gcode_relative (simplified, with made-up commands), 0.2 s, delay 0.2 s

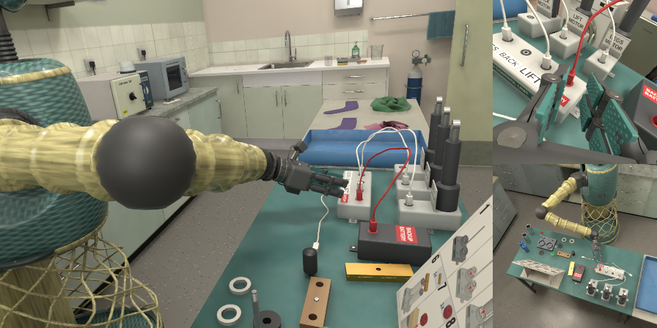R 839 -122 105, 92 4 -40, 5 -100 2, 26. Camera 571 -953 519, 4 93 -36, 99 -8 -9

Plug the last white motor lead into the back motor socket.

G91 G1 X-12.5 Y-7.9 Z2.7 A-1.0 B6.2 C5.1 S33.1
